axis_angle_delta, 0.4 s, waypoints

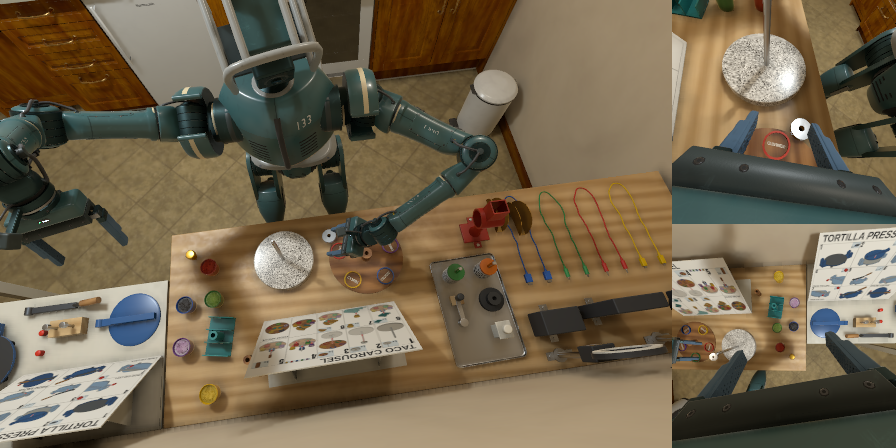R 409 -369 1307, 33 6 -94, 21 -98 1, 110. L 325 99 912, -19 -64 -74, -96 28 0, 70. Base. Camera 660 87 1920, -36 3 -93, 12 99 -2

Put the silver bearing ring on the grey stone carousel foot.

right position: 0.0 0.0 0.0
left position: -5.5 -0.6 -5.9; rotation: 0.18 -0.07 -0.98 15.5
base: 0.0 0.0 0.0
